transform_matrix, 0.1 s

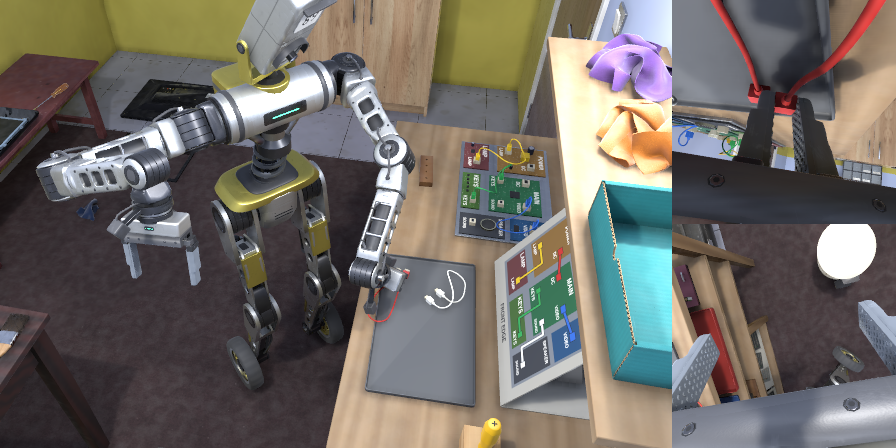R 397 -433 340, 27 -16 -95, -73 -68 -9, 110. L 440 102 29, -27 67 -69, -93 -37 0, 16. Base. Camera 1157 -567 1167, -59 40 -70, 57 82 0
right matrix: 0.630 -0.730 0.266 0.397 -0.718 -0.678 -0.160 -0.433 0.297 -0.090 -0.951 0.340; gripper: 0.110
left matrix: 0.256 -0.929 -0.266 0.440 -0.646 -0.369 0.668 0.102 -0.719 0.000 -0.695 0.029; gripper: 0.016
base: 0.000 0.000 0.000

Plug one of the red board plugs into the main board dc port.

right matrix: 0.630 -0.730 0.267 0.397 -0.718 -0.678 -0.160 -0.433 0.297 -0.090 -0.950 0.341
left matrix: 0.288 -0.919 -0.268 0.440 -0.649 -0.393 0.651 0.102 -0.704 -0.014 -0.710 0.072; gripper: 0.000
